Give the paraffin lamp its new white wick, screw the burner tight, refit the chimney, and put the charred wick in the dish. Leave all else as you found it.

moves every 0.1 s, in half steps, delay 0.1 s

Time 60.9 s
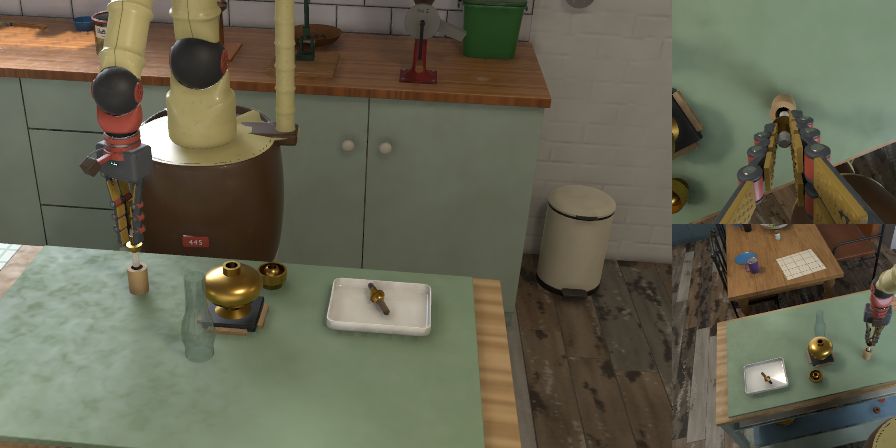C529 R412698594500600499413500549012e423556670

hold
R499496502
hold
hold
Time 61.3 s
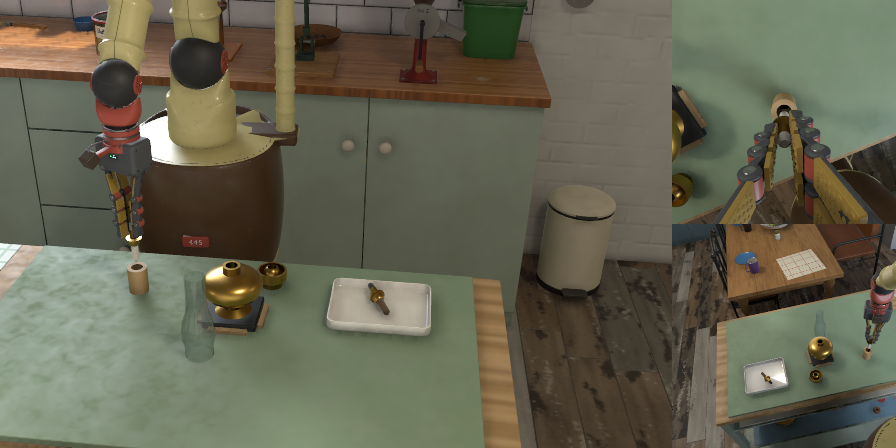C529 R413695594500600500413500549012e423555671

hold
R514488496500498500500
R532478490500494500500
R553464479500490500500
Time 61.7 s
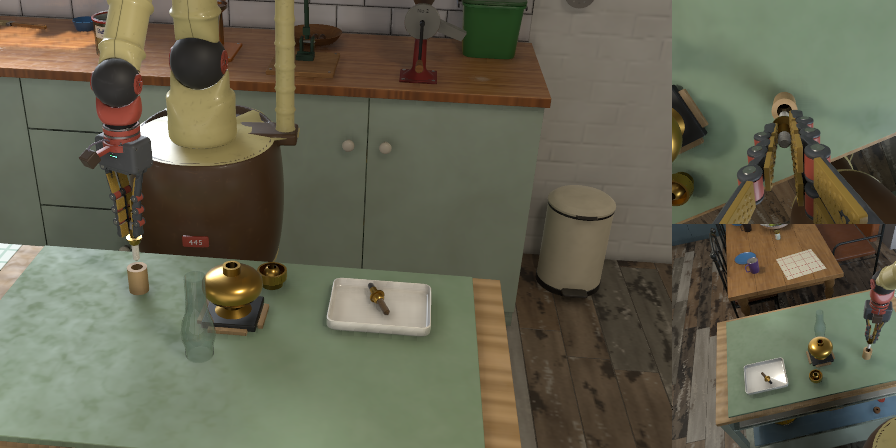C529 R415694593500600500413500549012e425555671

R573456472500486500500
R585452467500484500500
R591452466500484497500
R591452466500484497500
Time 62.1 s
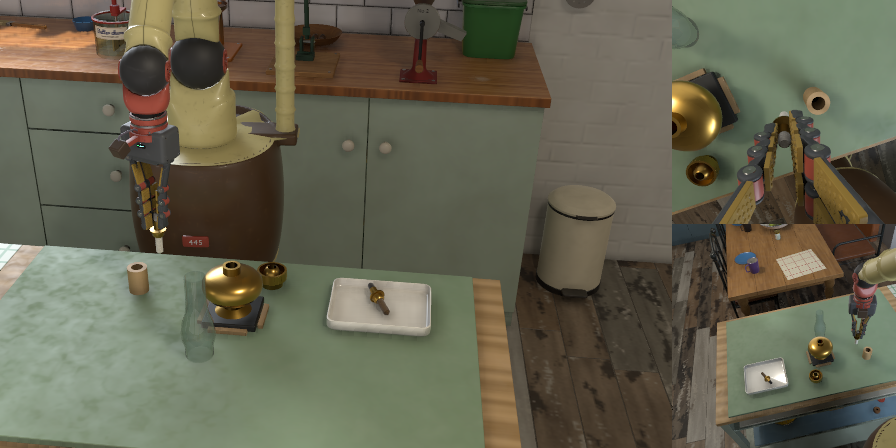C529 R428686587499600500409499541012e429554672

R588454466500484497500
R590460463500484497500
R589470465500486497500
R574490470500490497500
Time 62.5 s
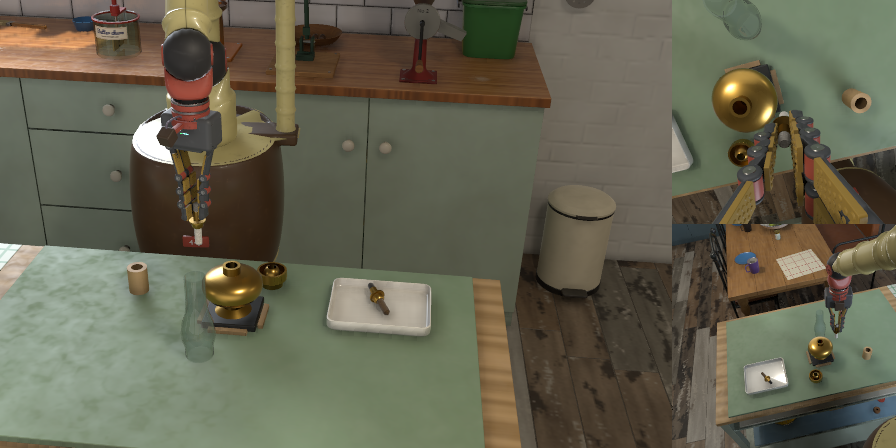C529 R448677579499600500404499529012e436554669

R555516481500494497500
R528552492
R506576499498504499500
R496580505
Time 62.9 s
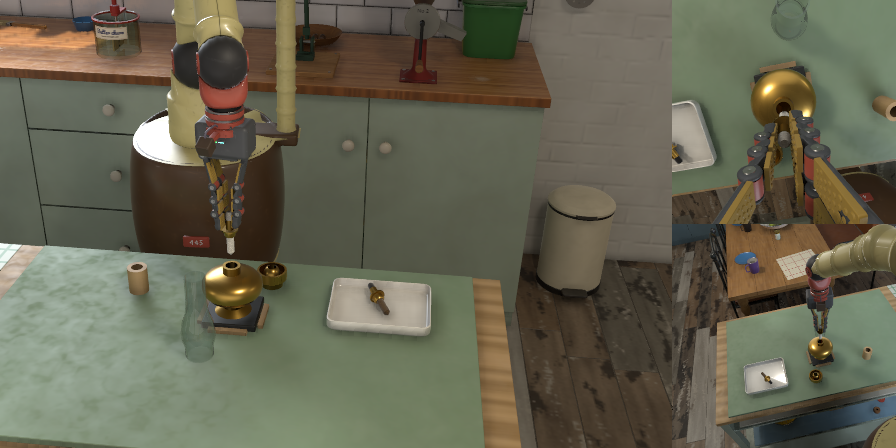C529 R461680574500600500403500524012e441557662

R495568503498504499500
R497546503500504500500
R497524503500504500500
R497508503
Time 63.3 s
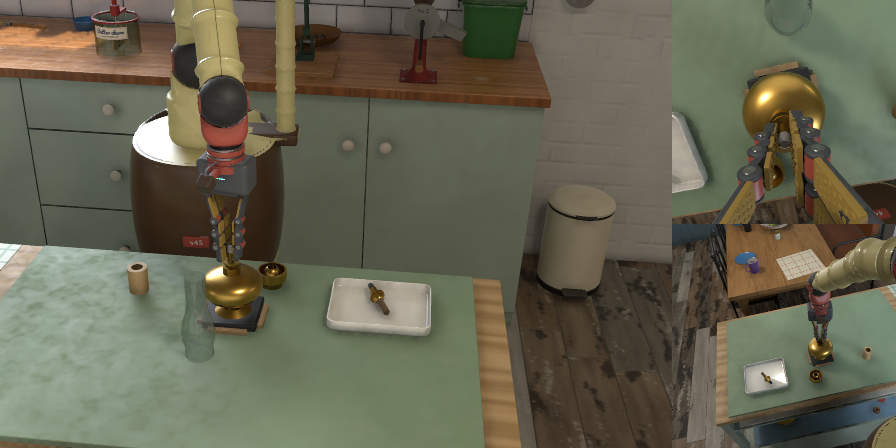C529 R461696574500600501404500528012e442563656

hold
hold
R496504505500500500514
hold
hold
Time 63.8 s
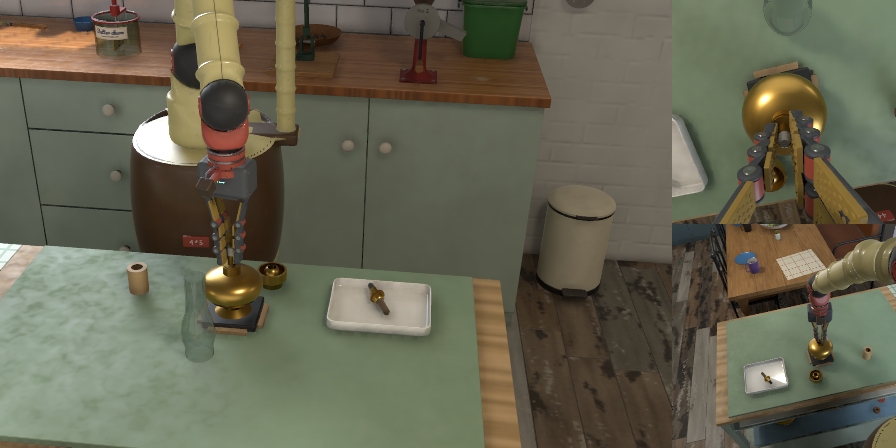C529 R461696574500600500404500529012e442563655

hold
hold
hold
hold
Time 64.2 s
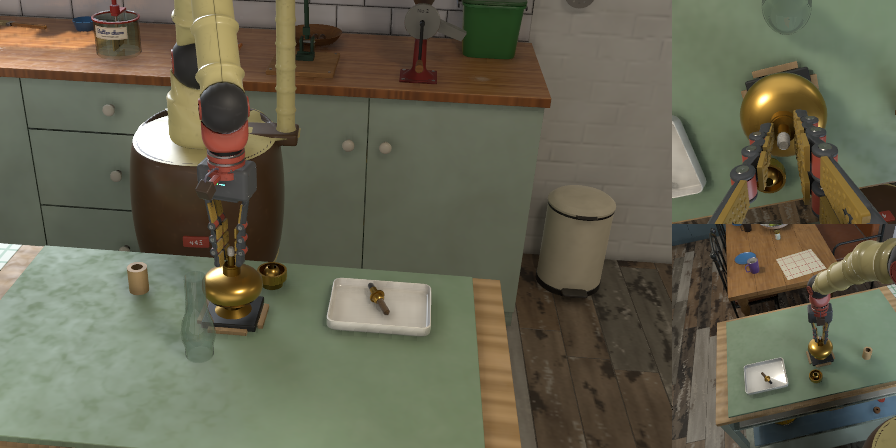C529 R461698574500600501404500529025e442563655

hold
hold
R499496502
hold
hold
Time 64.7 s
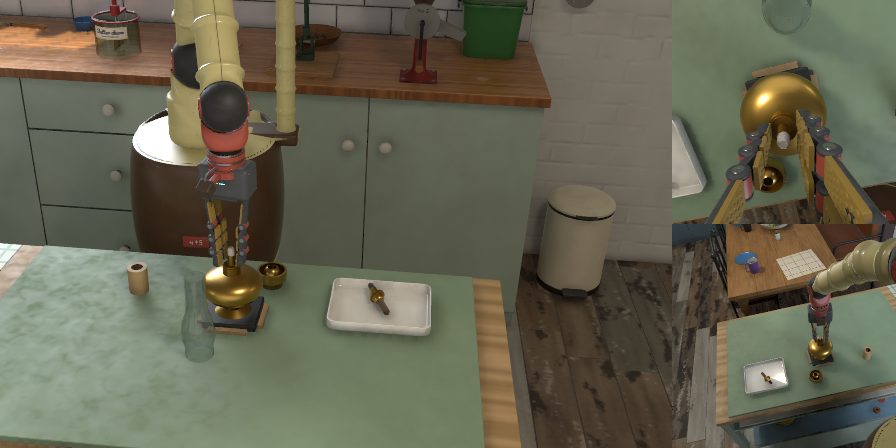C529 R461697574500600500404500528026e442563655

R499480502500502500540
R499462502500504500540
R499438504500504500540
R501422508500504500540
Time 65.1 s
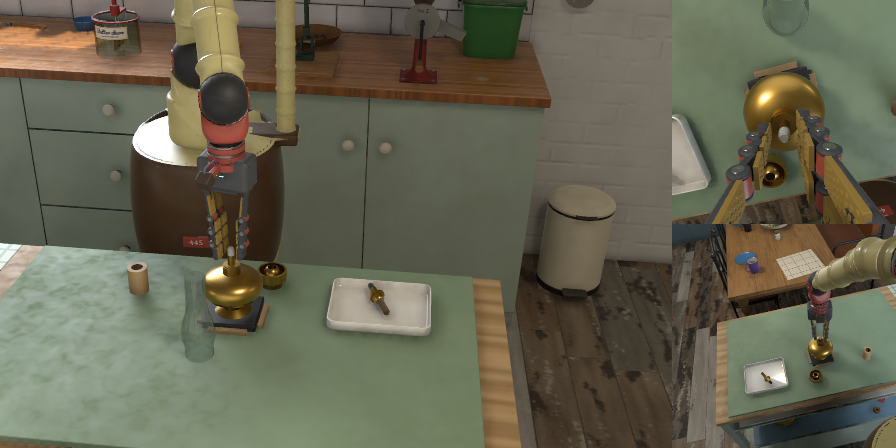C529 R461692574500600501405500530026e442562657

R511424522500504500540
R519444539500500500540
R531484557500496500540
R539520566500494500535
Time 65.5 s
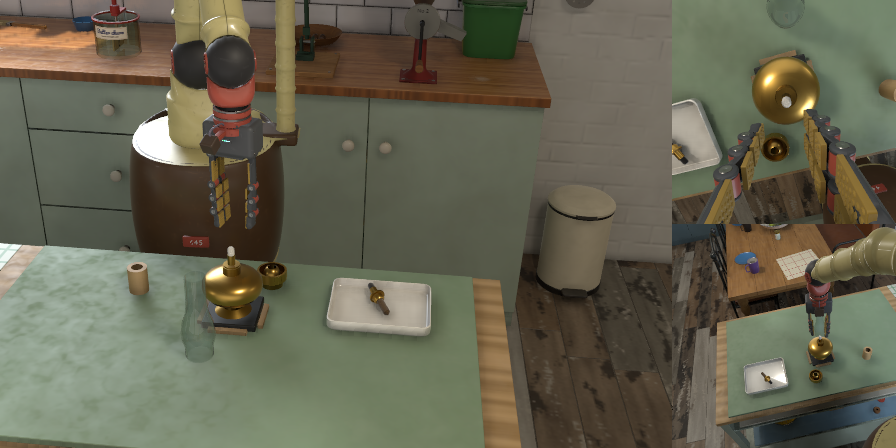C529 R464679580500600499405500531045e441556666

R539548569501494498500
R534562562501494498500
R529572556
R524578549500498500500
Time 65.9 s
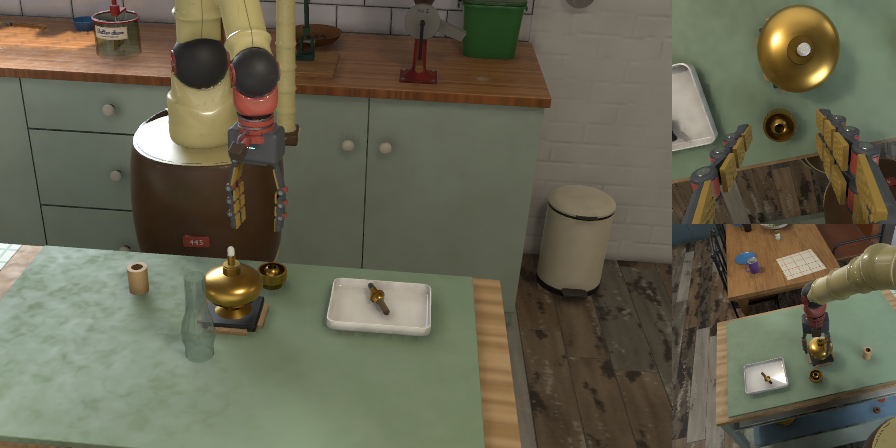C529 R473691593500600500404500527069e444555671

R519578539
R514574530
R507556519
R501536511501502498500
